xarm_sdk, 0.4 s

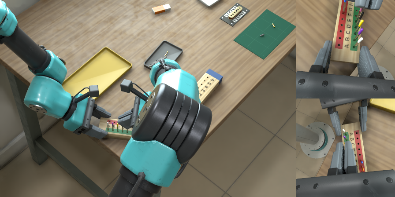R 570 -8 880, -32 63 -71, 89 45 -1, 2. L 551 58 826, 37 -73 -57, -89 -45 -1, 50. Camera -20 -405 2002, 50 28 -82, 55 -83 5
right.set_servo_cartesian([569.7, -7.7, 880.1, -179.4, -45.1, 116.3])
right.set_gripper_position(22)
left.set_servo_cartesian([551.3, 58.3, 825.8, -179.1, -55.4, -64.1])
left.set_gripper_position(450)

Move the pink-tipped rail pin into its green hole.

right.set_servo_cartesian([569.7, -7.6, 879.9, -179.4, -45.1, 116.3])
right.set_gripper_position(173)
left.set_servo_cartesian([551.3, 58.4, 825.7, -179.0, -55.4, -64.2])
left.set_gripper_position(361)
